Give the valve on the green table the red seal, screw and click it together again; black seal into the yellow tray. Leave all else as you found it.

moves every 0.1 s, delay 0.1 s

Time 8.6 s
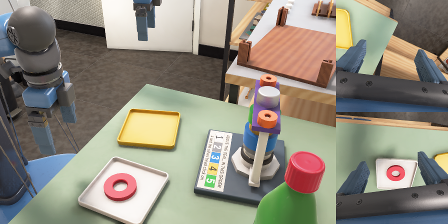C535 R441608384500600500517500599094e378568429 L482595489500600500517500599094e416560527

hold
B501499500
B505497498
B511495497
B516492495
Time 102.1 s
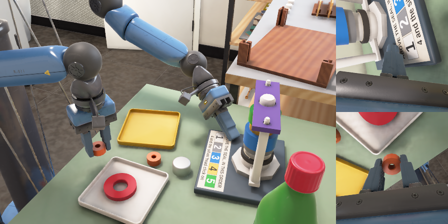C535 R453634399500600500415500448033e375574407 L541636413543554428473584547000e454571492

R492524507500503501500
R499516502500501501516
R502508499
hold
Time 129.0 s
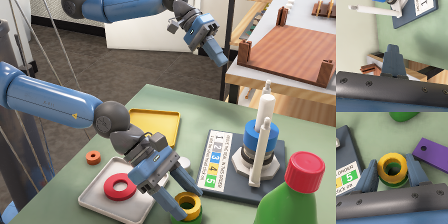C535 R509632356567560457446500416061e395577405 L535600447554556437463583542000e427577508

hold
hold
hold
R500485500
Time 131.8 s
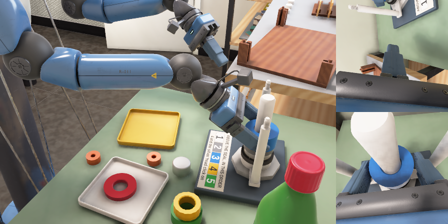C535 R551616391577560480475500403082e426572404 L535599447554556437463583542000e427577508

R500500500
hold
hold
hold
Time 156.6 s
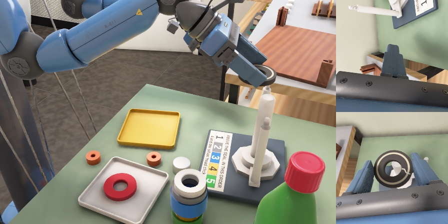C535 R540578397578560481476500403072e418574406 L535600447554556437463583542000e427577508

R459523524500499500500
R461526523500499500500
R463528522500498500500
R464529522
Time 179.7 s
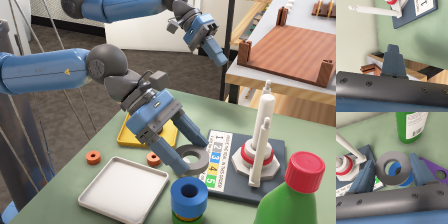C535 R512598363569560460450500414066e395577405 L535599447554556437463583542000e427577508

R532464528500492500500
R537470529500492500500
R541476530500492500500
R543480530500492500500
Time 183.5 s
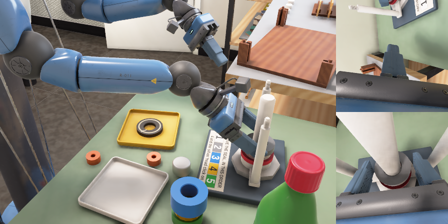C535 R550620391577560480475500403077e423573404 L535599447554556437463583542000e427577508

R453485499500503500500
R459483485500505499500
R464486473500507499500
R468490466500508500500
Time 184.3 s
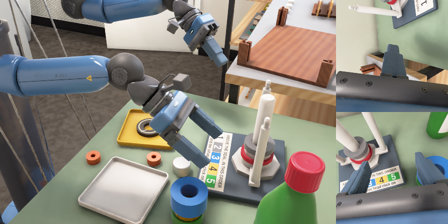C535 R517611371573560467459500409085e395577405 L535600447554556437463583542000e427577508

R474501466500507500500
R480506472500505501500
R489505483500503501500
hold
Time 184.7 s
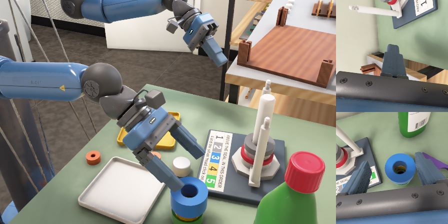C535 R507611359570560461452500413085e391576407 L535599447554556437463583542000e427577508

hold
hold
R505507497
R510515495
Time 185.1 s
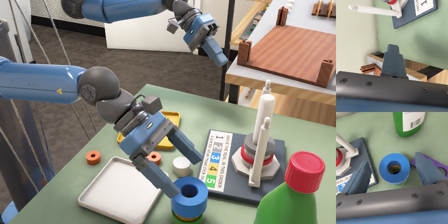C535 R507612357569561461451500413085e391576407 L535599447554556437463583542000e427577508

R507520496
R502522498
R500522500
R499520501
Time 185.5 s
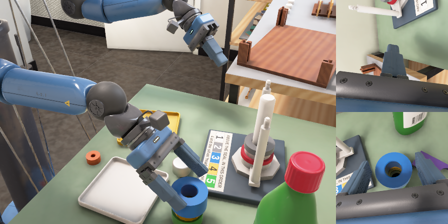C535 R510622356569561461450500413085e394577405 L535600447554556437463583542000e427577508

R499512501
hold
hold
R500500500500500500482
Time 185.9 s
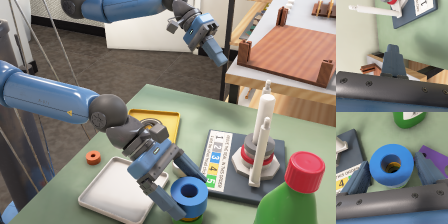C535 R510626356569560461451500413085e395577405 L535599447554556437463583542000e427577508

hold
hold
hold
hold
hold
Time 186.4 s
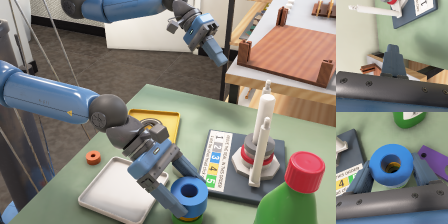C535 R510626356569560461451500413071e395577405 L535599447554556437463583542000e427577508

hold
R500499500500500500495
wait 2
R500489500
R500477501
R499465506500498500500
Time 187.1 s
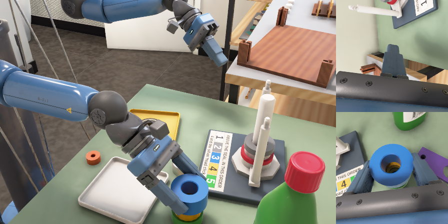C535 R510621356569561461450500413071e394577406 L535599447554556437463583542000e427577508

R500455512500496499500
R505451516500496499500
R511453519500495500500
R519457521500495500500
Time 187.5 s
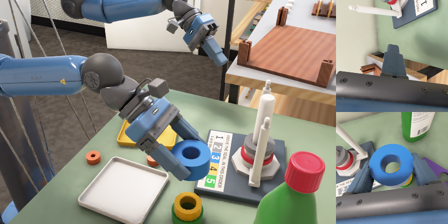C535 R511603362572560464455500411071e392576406 L535599447554556437463583542000e427577508

R526461523500495500500
R531466525500494500500
R534471526500494500500
R538476527500495500500
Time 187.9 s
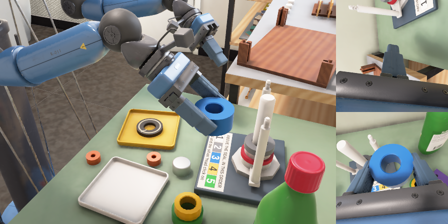C535 R523586372574560470463500407071e402576404 L535599447554556437463583542000e427577508

R540481527500495500500
R542487527500495500500
R543494527500495500500
R538505523500495500500
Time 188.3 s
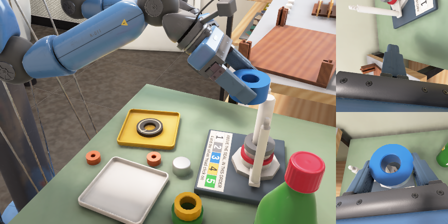C535 R541579384576560476470500405071e420574403 L535599447554556437463583542000e427577508

R529514517500496500500
R515511509
R503504502500499499500
hold
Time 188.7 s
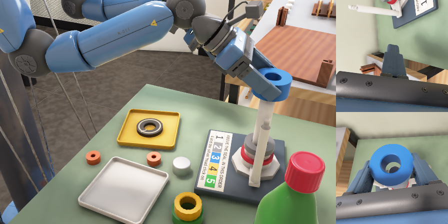C535 R552584391577560479474499403071e429570404 L535600447554556437463583542000e427577508

hold
hold
hold
hold
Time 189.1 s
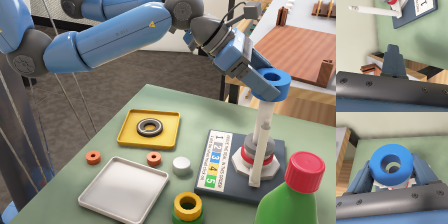C535 R551583391577560479474499403071e429571404 L535599447554556437463583542000e427577508

R500500500
hold
hold
R499504498
R499509497501500500500
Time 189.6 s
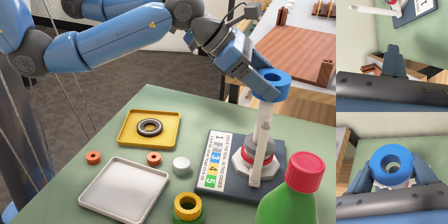C535 R551584391577560479474500403071e429571404 L535599447554556437463583542000e427577508

R499512498
R499514500
R499523500
R499533498
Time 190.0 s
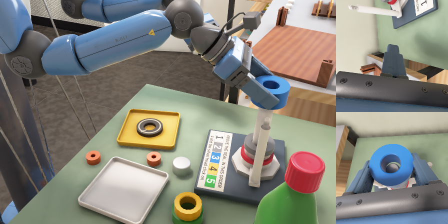C535 R551590390577560480475501403071e427571404 L535599447554556437463583542000e427577508

R500538498
R499540498
R499538499
R499535499
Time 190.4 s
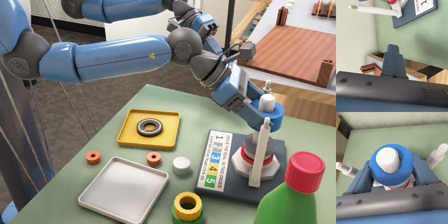C535 R551606390577560480475500403071e426572404 L535599447554556437463583542000e427577508

R499526498
R499515498500500500511
R499507498
hold
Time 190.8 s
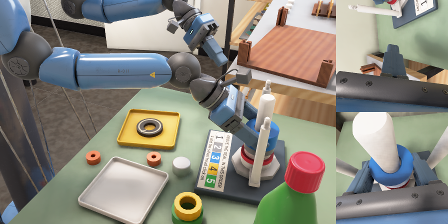C535 R551616390578560480475500403072e426572404 L535599447554556437463583542000e427577508

hold
R500500500
hold
hold
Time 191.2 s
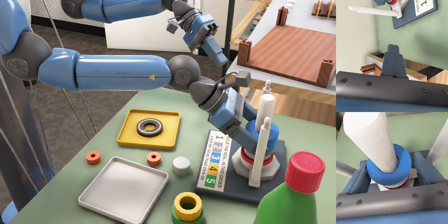C535 R551617390577560480475500403082e426572404 L535599447554556437463583542000e427577508

hold
hold
R477494506
R456489509500500500486
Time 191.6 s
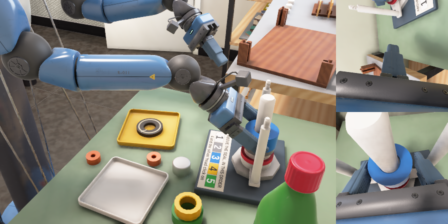C535 R550616390578560480475500403082e422573404 L535599447554556437463583542000e427577508

R452491498500503500500
R458495483499506500500
R463501472499507500500
R467504466500507500500
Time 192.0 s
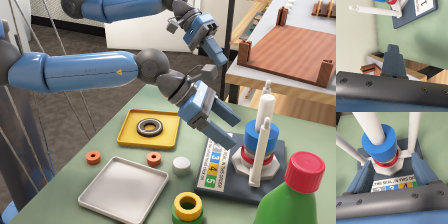C535 R530613387576560475469500405068e404576404 L534599447554556437463583542000e427577508

R470506464500507500500
R470507463500507500500
R470507463500507500500
R471508464499507500500
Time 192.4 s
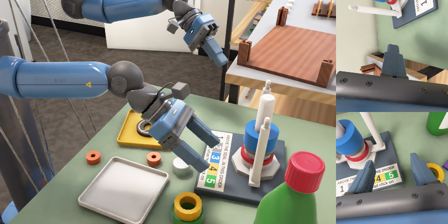C535 R518616373574560469461500408068e396577405 L535600447554556437463583542000e427577508

R475512468499507500500
R481513474500506500500
R490509486
R497503496
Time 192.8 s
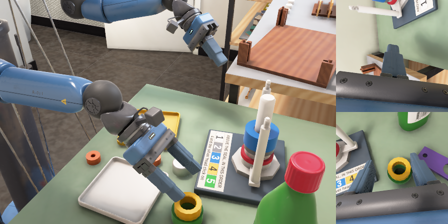C535 R507620358570560462452500412068e391576407 L535599447554556437463583542000e427577508

hold
hold
hold
hold
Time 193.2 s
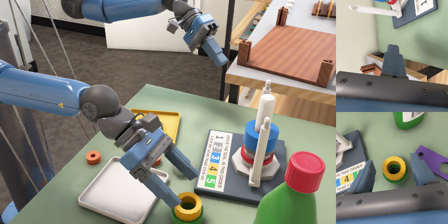C535 R506621357570560461451500413068e390576407 L535599447554556437463583542000e427577508

hold
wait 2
R506507497
R511516495
R508523496
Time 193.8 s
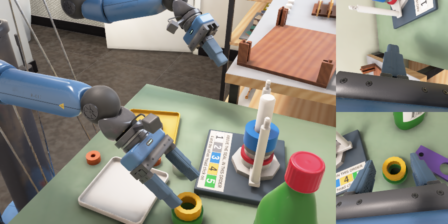C535 R507622357570560461451500413068e392576406 L535599447554556437463583542000e427577508

R502525498
R499516500
hold
hold
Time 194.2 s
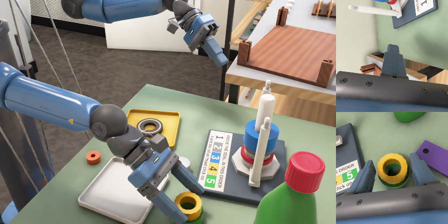C535 R509632356570560461451500413068e395577405 L535600447554556437463583542000e427577508

R500499501500500500460
R500500500500500500460
R500500500500500500460
hold
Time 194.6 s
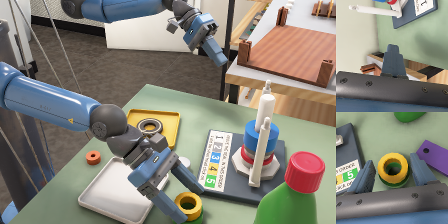C535 R509631356570560461451500413068e395577405 L535599447554556437463583542000e427577508

R500500500500500500460
R500500500500500500490
R500500500500500500490
R500500500500500500490
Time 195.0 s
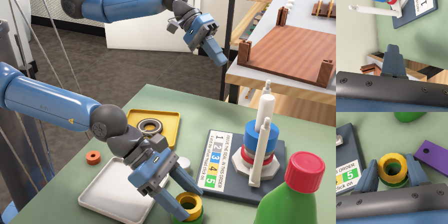C535 R509632356570560461451500413053e395577405 L535599447554556437463583542000e427577508

hold
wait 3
R500489500
R500476500
R502462502501499500500
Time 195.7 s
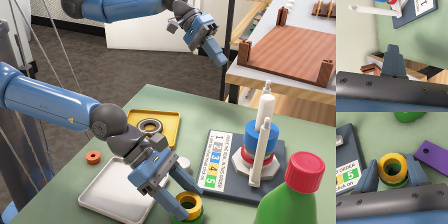C535 R509630356570560461451500413053e395577405 L535599447554556437463583542000e427577508

R505452504501497500500
R509448508502497499500
R514449512503498498500
R520452516502497499500
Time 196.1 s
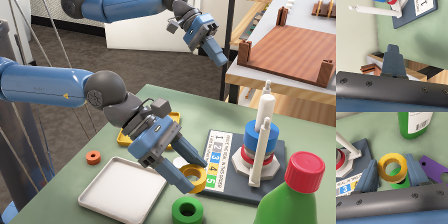C535 R512610358571560464454502411053e394577405 L535599447554556437463583542000e427577508

R526456520501495500500
R530461523500494500500
R533466526498494500500
R536472529498493501500
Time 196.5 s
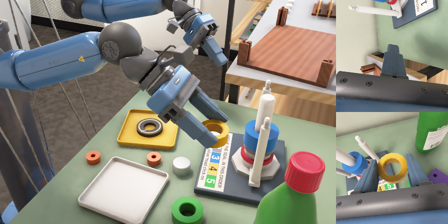C535 R524589368574560471461503408053e408576402 L535599447554556437463583542000e427577508

R539477532498493501500
R541484533498493500500
R541492533499494500500
R535504529500495500500
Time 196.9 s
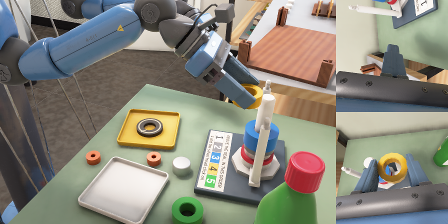C535 R542580382576560476470500404053e425572403 L535599447554556437463583542000e427577508

R527513522500496500500
R515511512
hold
hold
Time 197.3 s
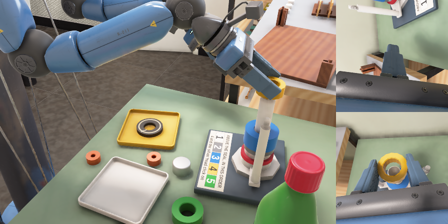C535 R552584391577561480475500403053e430570404 L535600447554556437463583542000e427577508

hold
hold
hold
R500504500
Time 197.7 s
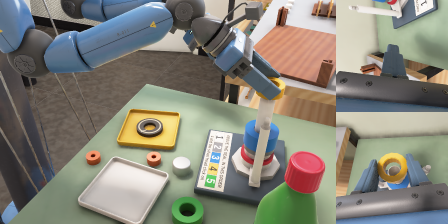C535 R552584391577560480475500403053e430570404 L535599447554556437463583542000e427577508

R499508500
R499511500
R499514500500499500500
R499523500
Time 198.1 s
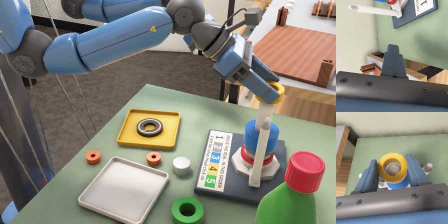C535 R552588391577560480475500403053e428571404 L535599447554556437463583542000e427577508

R500531500
R500534500
R500532500
R499524500
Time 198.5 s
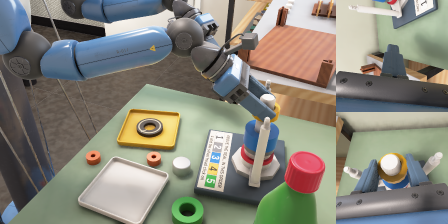C535 R552601391577561480475500403053e426572404 L535599447554556437463583542000e427577508

R499514500
R500508500
R500507499
R500509499
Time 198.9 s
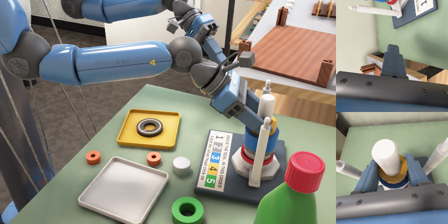C535 R552607391578560480476500403053e426572404 L535599447554556437463583542000e427577508

R500512498
R500514498
R500517497
R500520497
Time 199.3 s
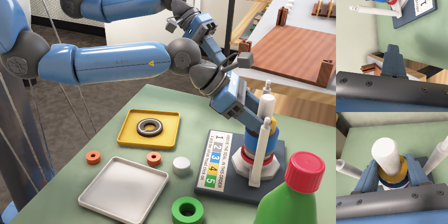C535 R551607391578559480476500403053e426572404 L534599447554556437463583542000e427576508

R500522497
R500523497
hold
hold
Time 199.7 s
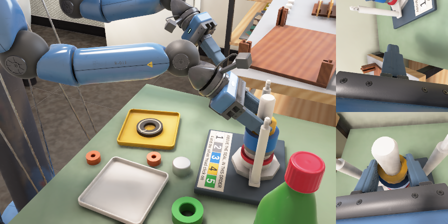C535 R551607391579557480476500403053e426572404 L534599448554556437463583542000e427576508

R500517497
R500510498
R500503499
R500497500
